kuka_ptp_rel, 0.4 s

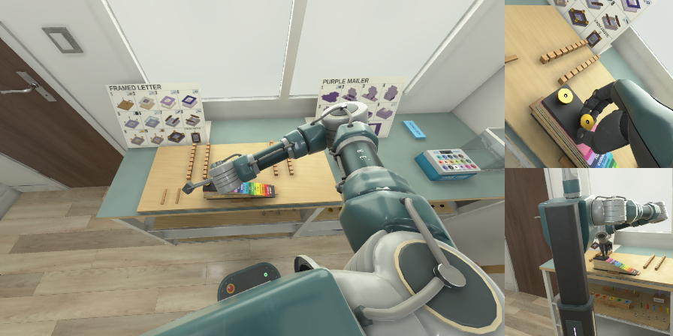R joints 76 33 -107 120 29 -78 99, 459 -9 894, 0 0 -100, 100 5 0, 17, tips 15 31 124, 24 63 125, 6 64 124, -9 40 60, -21 39 54. Torso joints 756. Base. Head -18 56. Camera 121 -25 1466, 53 -17 -83, -31 -95 0

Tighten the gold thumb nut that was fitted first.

PTP_REL {A1 -0.41, A2 -0.57, A3 0.55, A4 -0.19, A5 0.32, A6 -1.71, A7 1.48}
GRIP(3.0)
SET_ring({ring_x 0.1, ring_y 0.9, ring_z -0.9})
SET_little({little_x -1.0, little_y 1.1, little_z -2.8})
